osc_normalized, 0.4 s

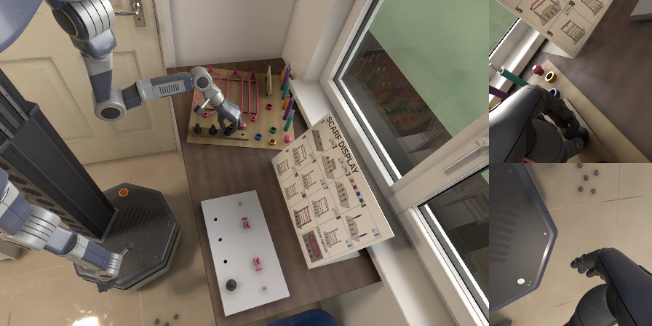R 66 -225 464, -81 12 -58, 50 -38 -78, 96, tips 15 -12 123, 21 106 124, 4 106 125, -13 107 122, -28 104 102. L 416 344 789, 0 0 -100, -100 4 0, 11, tips 15 -34 125, 21 -59 126, 4 -60 125, -13 -54 122, -28 -55 109. Base. Camera 524 -324 1656, -1 53 -85, 97 21 12

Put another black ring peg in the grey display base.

[0.000, 0.000, 0.000, 0.000, 0.000, 0.000, -1.00, 0.000, 0.000, 0.000, 0.000, 0.000, 0.000, 0.000, 0.000, 0.000, 0.000, 0.000, 0.000, 0.000, 0.000, 0.000, 0.000, -0.002, 0.031, 0.000, 0.000, 0.000, 1.00, 0.001, -0.010, -0.005, 0.000, 0.008, 0.000, -0.001, 0.013, -0.002, 0.000, 0.000, 0.000, -0.002, -0.007, 0.000, 0.000, 0.000, 0.000]
